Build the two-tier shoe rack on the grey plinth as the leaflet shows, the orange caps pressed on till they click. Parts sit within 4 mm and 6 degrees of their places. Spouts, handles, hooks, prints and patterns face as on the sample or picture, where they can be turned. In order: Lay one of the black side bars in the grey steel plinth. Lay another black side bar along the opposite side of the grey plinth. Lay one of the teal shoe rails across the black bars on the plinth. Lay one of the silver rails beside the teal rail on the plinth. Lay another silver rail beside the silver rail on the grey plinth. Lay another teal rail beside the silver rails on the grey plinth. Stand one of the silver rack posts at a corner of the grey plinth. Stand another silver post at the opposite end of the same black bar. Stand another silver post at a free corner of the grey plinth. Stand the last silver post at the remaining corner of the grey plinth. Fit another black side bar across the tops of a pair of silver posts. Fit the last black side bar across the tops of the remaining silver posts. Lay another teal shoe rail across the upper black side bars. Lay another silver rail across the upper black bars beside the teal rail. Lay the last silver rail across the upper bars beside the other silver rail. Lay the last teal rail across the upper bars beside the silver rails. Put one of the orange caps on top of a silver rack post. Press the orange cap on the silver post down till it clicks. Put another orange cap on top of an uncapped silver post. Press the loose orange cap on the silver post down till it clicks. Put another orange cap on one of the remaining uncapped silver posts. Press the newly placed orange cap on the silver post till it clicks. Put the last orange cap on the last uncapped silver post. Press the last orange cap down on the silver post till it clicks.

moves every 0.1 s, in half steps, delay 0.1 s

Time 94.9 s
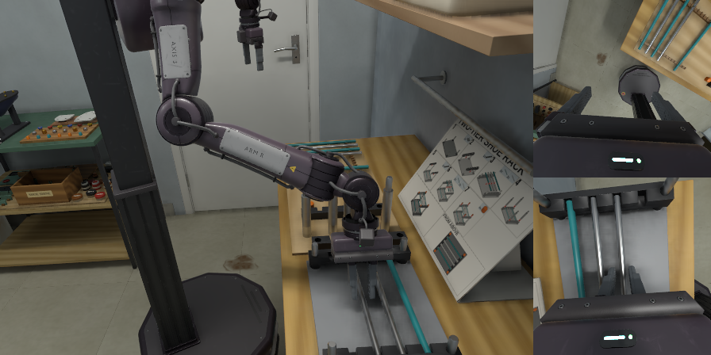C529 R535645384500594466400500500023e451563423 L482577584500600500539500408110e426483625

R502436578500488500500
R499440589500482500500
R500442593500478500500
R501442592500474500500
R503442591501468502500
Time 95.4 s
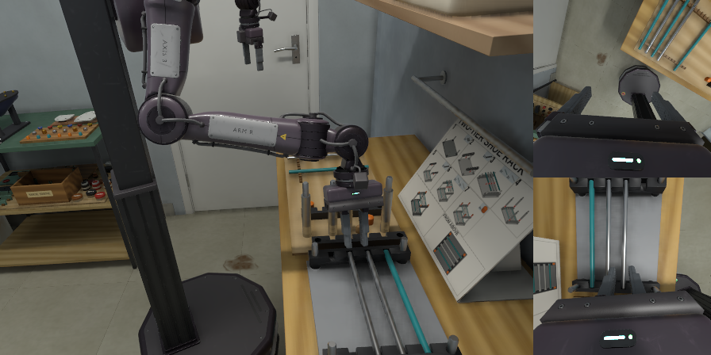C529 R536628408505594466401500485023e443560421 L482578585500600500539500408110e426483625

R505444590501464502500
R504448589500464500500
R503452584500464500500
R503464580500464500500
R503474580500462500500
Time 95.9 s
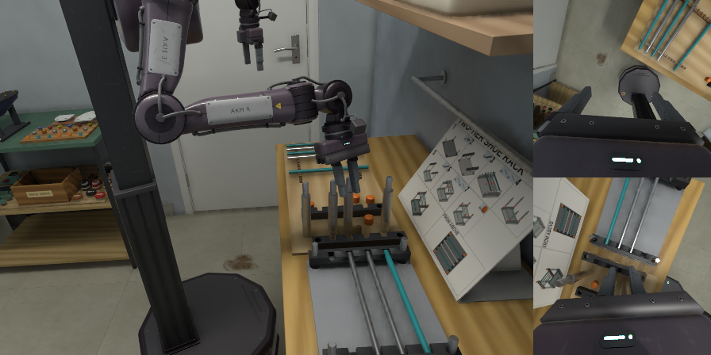C529 R537614432516594470412500453023e445558415 L482578585500600500539500408110e426483625

R502484578500462500500
R503494575503464501500
R503504575503464501500
R502514578500464500500
R502522578500464500500
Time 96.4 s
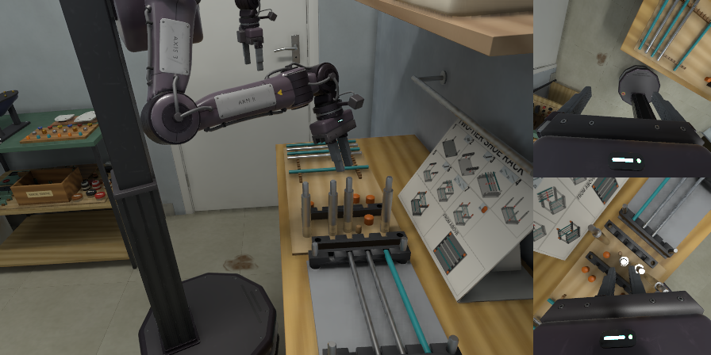C529 R538611452524594477432500427023e450558413 L482578585500600500539500408110e426483625

R502528578502464499500
R501536581502462499500
R501540583502462499500
R499544589503464501500e556506525
R500546593501464502500e560508534
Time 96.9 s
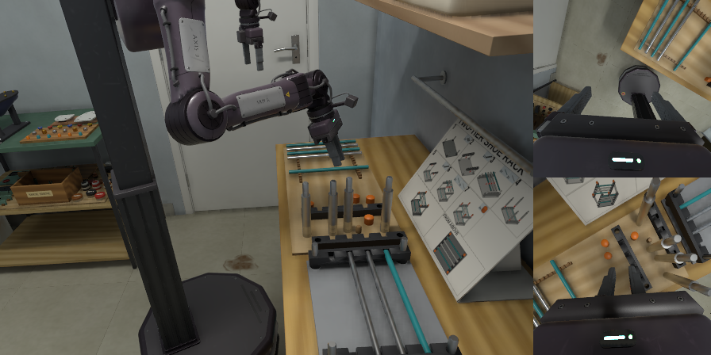C529 R539622477532594488465499406023e466559416 L482577585500600500539500408110e426483625

R501548595500466500500
R498550599502468499500
R498550599503472501500
R499548596503478501500
R498546594502486499500
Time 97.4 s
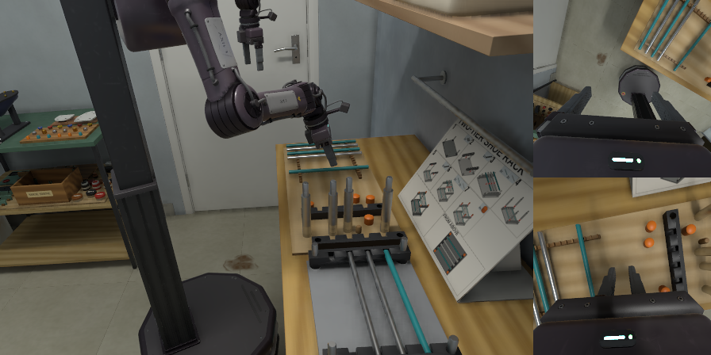C529 R540635502534594497492499400023e479561427 L482578585500600500539500408110e426483625

R498544587
R499532566
R499520542501498502500
R499508517
R498500501502500499500
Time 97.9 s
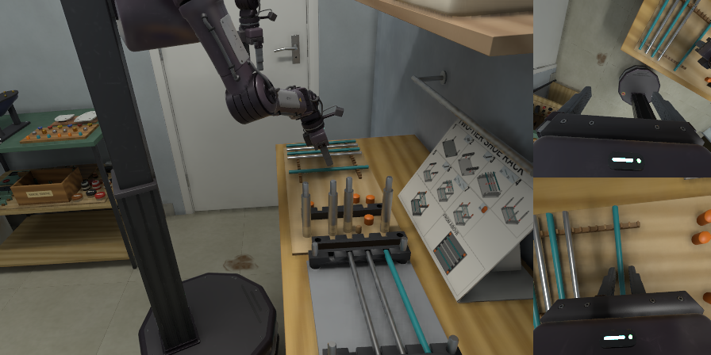C529 R540646524534594499500499400023e485562447 L482578585500600500539500408110e426483625

hold
hold
R499500498
hold
R499508498
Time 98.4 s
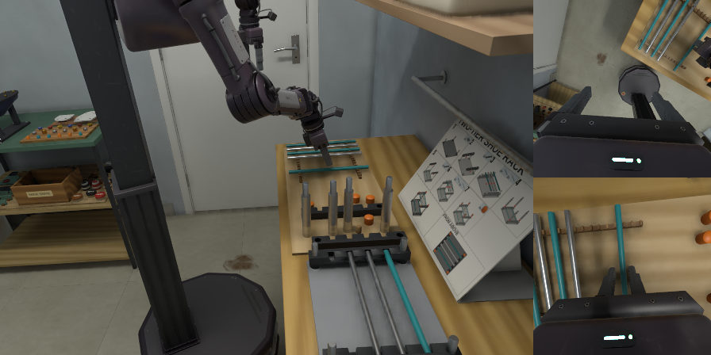C529 R540646523534594499499500400023e485562447 L482578585500600500539500408110e426483625

R498524497
R498532497
R498534497
R498526497
hold
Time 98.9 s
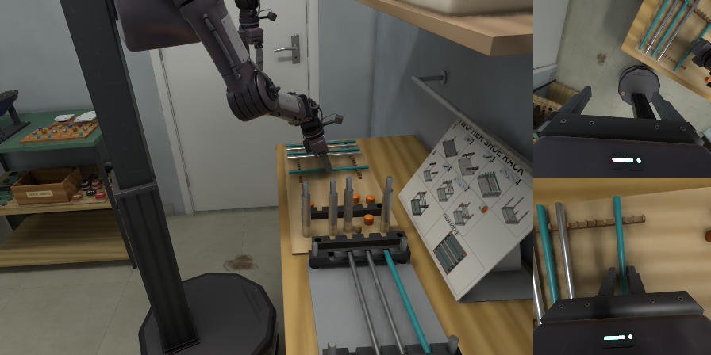C529 R540653523534594499499500400023e485562450 L482578585500600500539500408110e426483625

hold
R499498498500500500484
hold
hold
hold
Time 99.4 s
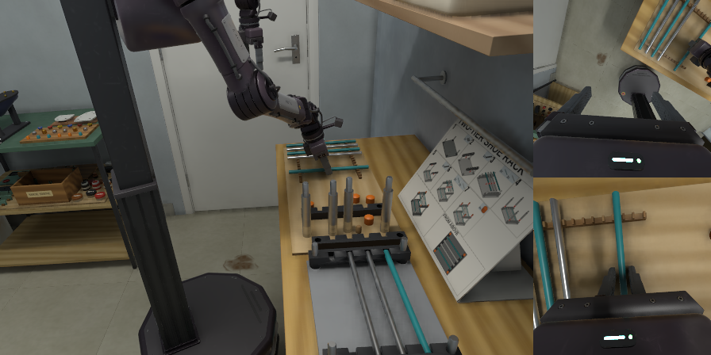C529 R540654523534594499499499400013e485562450 L482578585500600500539500408110e426483625

hold
hold
hold
R499498498500500500504
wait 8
R498498497
hold
hold
R498480497
R499460494
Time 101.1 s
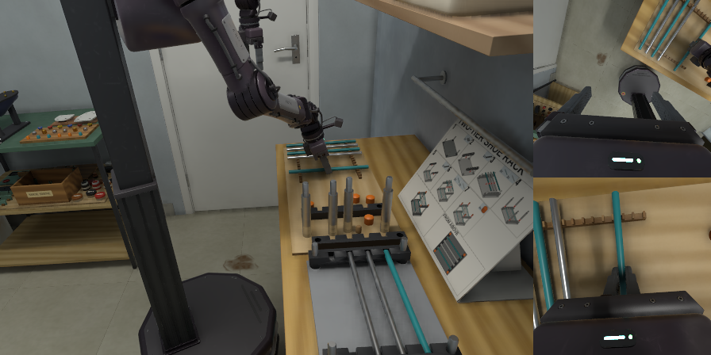C529 R539652523534594499499499400011e485562449 L482578585500600500539500408110e426483625

R497444476
R496432454500498500500
R493432430500494500500e484496419
R491438415500488500500
R492442407500480500500
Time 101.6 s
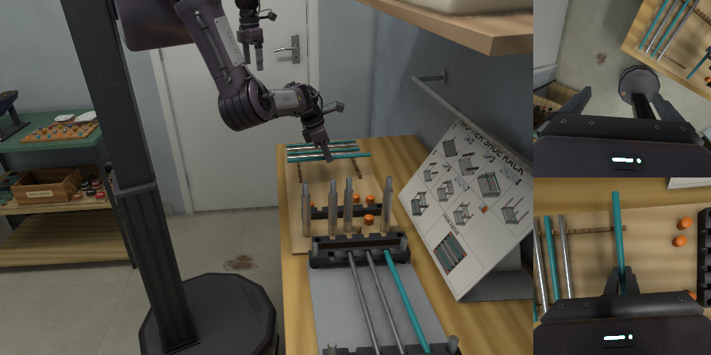C529 R538635509534594501504500400011e481561430 L482578585500600500539500408110e426483625

R492444407500476500500
R491444410500472500500
R491442410498470501500
R492444412498466501500e444486457
R490448413499464498500e452484463
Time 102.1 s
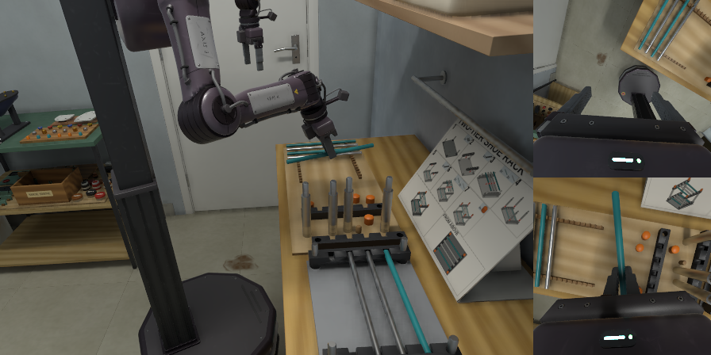C529 R536619485532594511532500405011e465557410 L482577585500600500539500408110e426483625

R491452415500464500500e462484467
R489460418498464501500
R491470422498464501500
R490478424501466502500
R488486426501466502500
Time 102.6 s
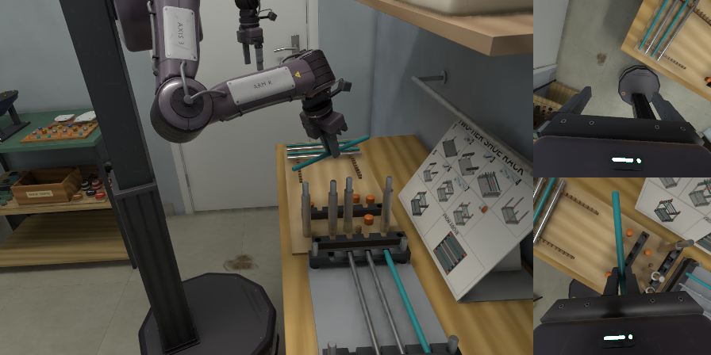C529 R534609463527594521563499422011e458548397 L482578584500600500539500408110e426483625

R489490427500464500500
R489494427500464500500
R488496426500464500500
R489498423500464500500
R489500423500464500500
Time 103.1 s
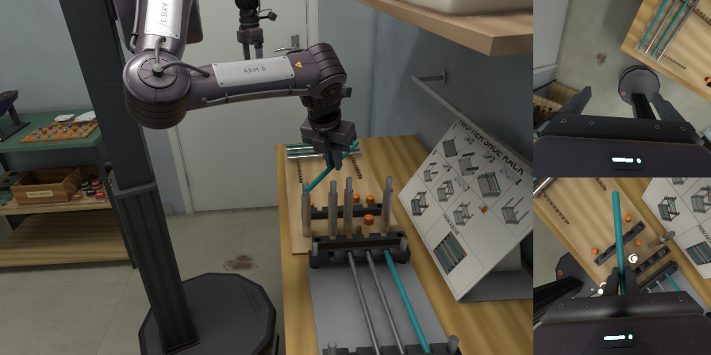C529 R531607442518594529586500449011e453536386 L482577584500600500539500408110e426483625

R489502418500464500500
R487502415500466500500e505450469
R486500410500466500500e509446469
R488504405497464499500
R486516401497468499500
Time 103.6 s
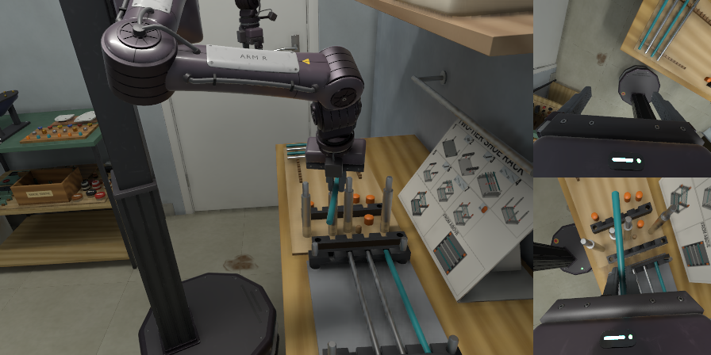C529 R528608417507594533598500481011e454524379 L482577584500600500539500408110e426483625

R487532403500472500500
R490552413500478500500
R490570424500486500500
R491580433499492498500
R492584440
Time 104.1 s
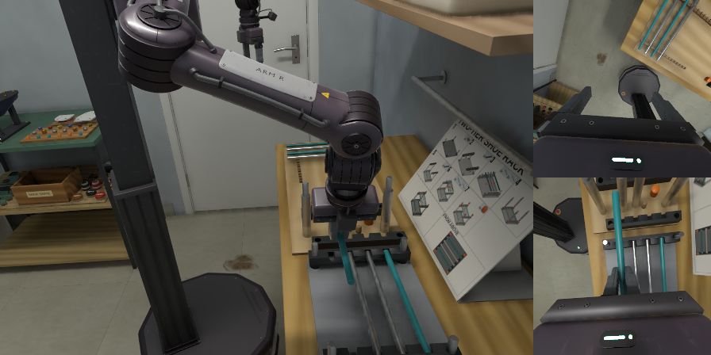C529 R526625394500594535600500499011e462522378 L482577584500600500539500408110e426483625

R493584446
R493580453
R494564471
R497544490
R496522498
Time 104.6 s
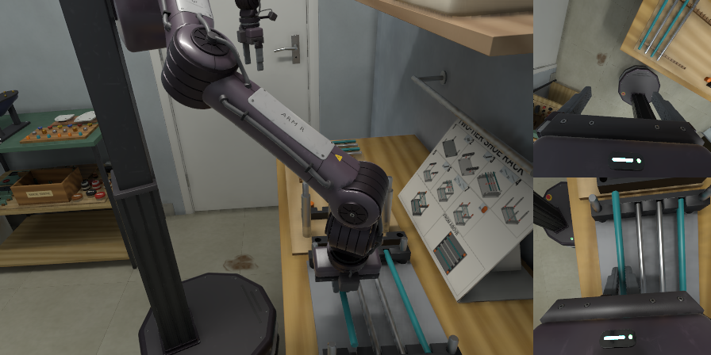C529 R525644384500594534600500499011e473531385 L482577584500600500539500408110e426483625

hold
hold
hold
hold
hold
R498498504
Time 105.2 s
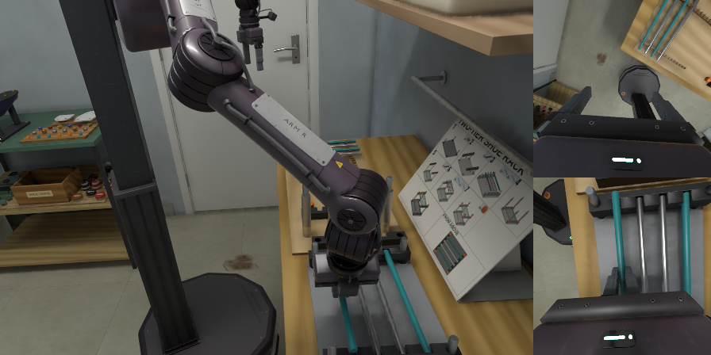C529 R525645383500594534600500499011e474531385 L482577584500600500539500408110e426483625

hold
hold
hold
R497502502
R497510502498498501500
R498514501
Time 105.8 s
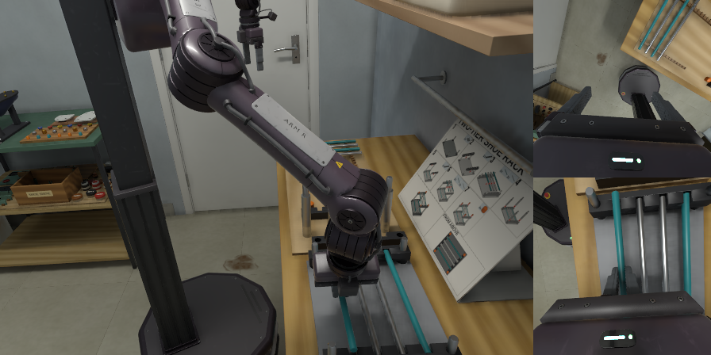C529 R525646384500594534600500499011e475532386 L482577584500600500539500408110e426483625

R498514501
R498516501499502498500
R498516501
R496508500500500500500
hold
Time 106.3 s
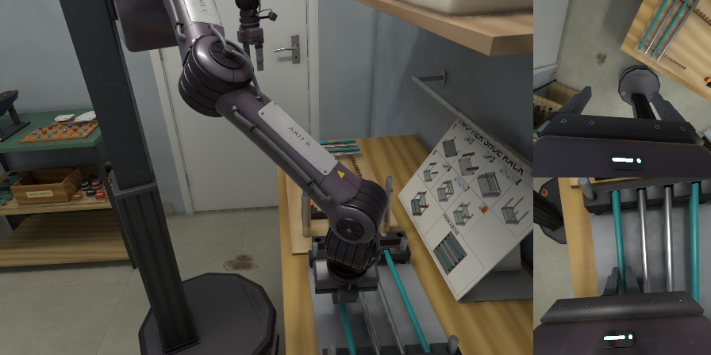C529 R525651384500594533600500499011e477535388 L482577584500600500539500408110e426483625

R498498501
hold
R498498501500500500512
hold
hold
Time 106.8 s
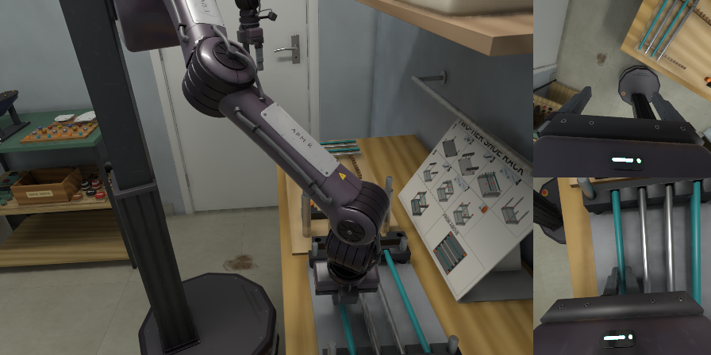C529 R525651384500594534600500500011e478535389 L482577584500600500539500408110e426483625

hold
R497498502
hold
hold
hold
R498482501
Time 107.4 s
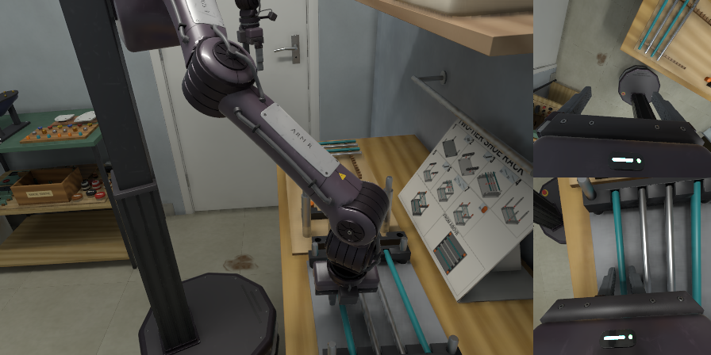C529 R525651384500594534600500500023e478535389 L482577584500600500539500408110e426483625

R499462505
R502444527500504500500
R507436551500510500500
R514436571500518500500
R518442578500528500516
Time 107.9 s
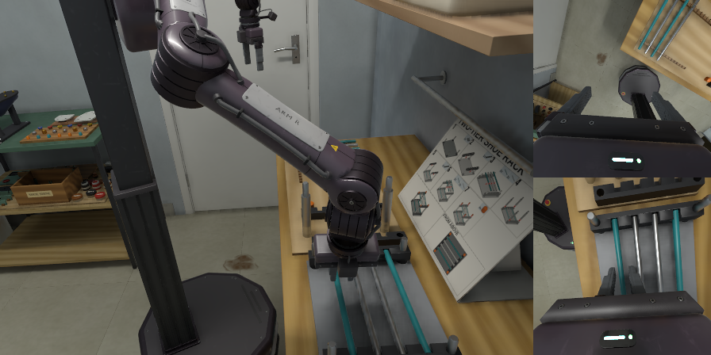C529 R527637394502594533600500492023e466527381 L482577584500600500539500408110e426483625

R516450574502534499500e452510501
R516454567502534499500e456518508
R515458561502534499500
R515460556502536499500
R512462556500536500500
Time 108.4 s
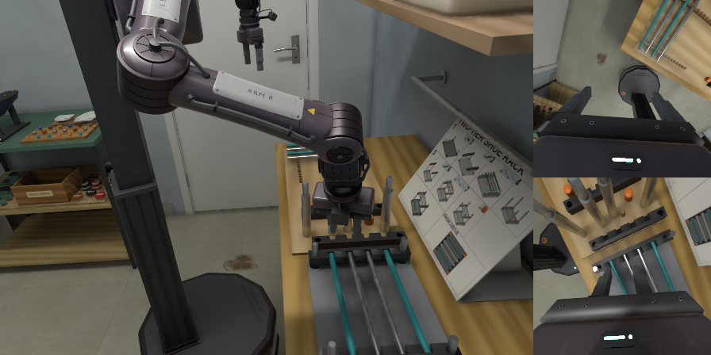C529 R532624412514594531591500459039e454531383 L482577584500600500539500408110e426483625

R512462556500534500500
R515462556502534499500
R514464559502536499500
R514466564500536500500
R515468568500534500500
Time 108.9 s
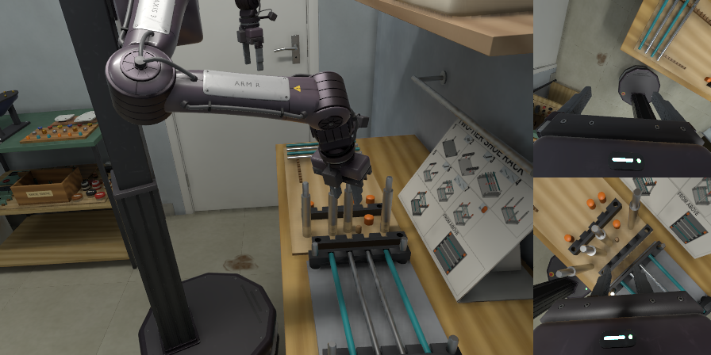C529 R536614428524594524572500431039e450536387 L482577584500600500539500408110e426483625

R517474576500528500500
R517482580500522500500
R514494564502514499500
R508502542
R501502521
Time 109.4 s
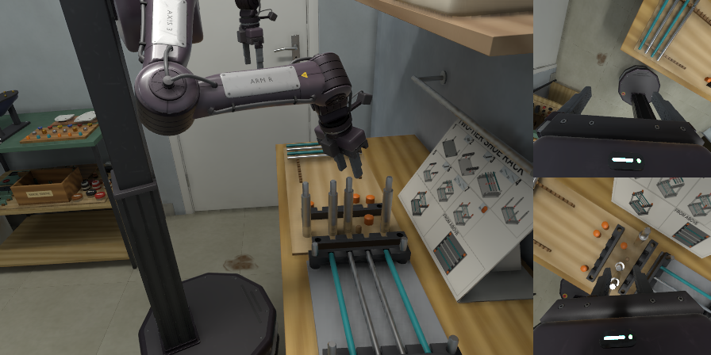C529 R541611446528594520559500419039e457543392 L482578585500600500539500408110e426483625

hold
hold
hold
hold
hold
R500512500498500501500
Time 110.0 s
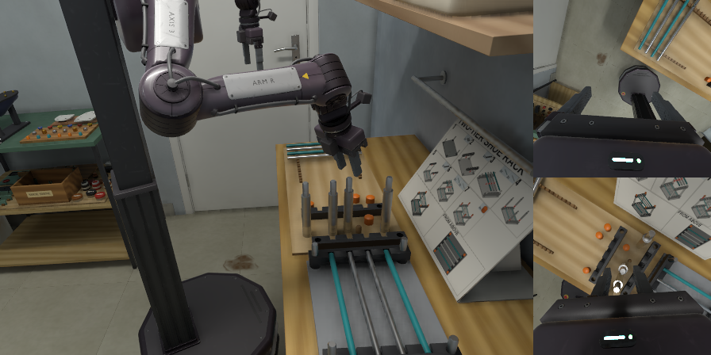C529 R541611447528594520559500419039e457544393 L482577584500600500539500408110e426483625

R500524500
R498538501
R497552499
R497556499
R497552499
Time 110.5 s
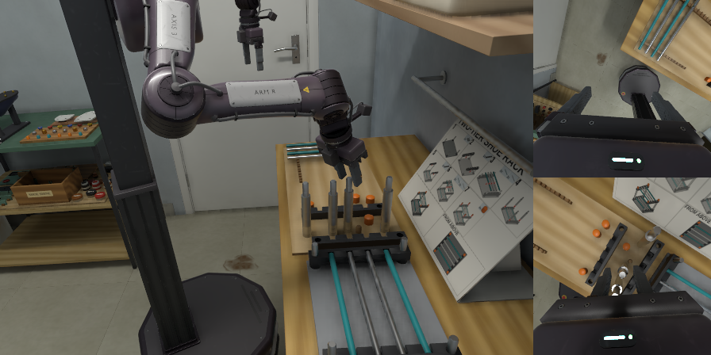C529 R541622447527594519559500419039e457546395 L482577584500600500539500408110e426483625

R497538499
R497526499
R498512501
hold
hold
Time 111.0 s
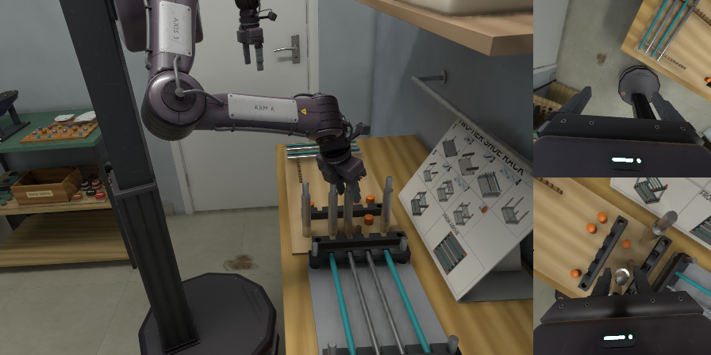C529 R541630447527594519559500419039e456547396 L482577584500600500539500408110e426483625

R497498499502500499476
hold
hold
hold
hold
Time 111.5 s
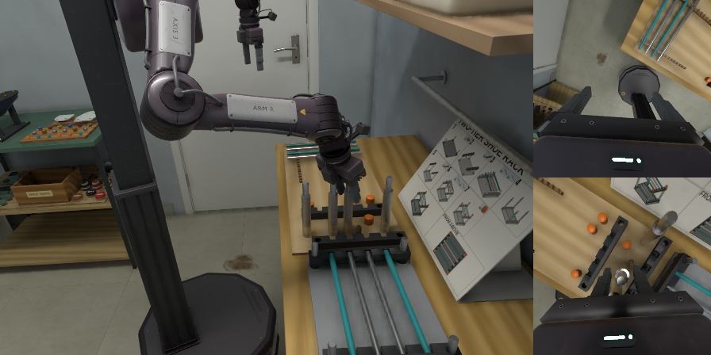C529 R541630447528594520559500419038e456547396 L482577584500600500539500408110e426483625

hold
hold
hold
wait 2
R499482498
R500464496
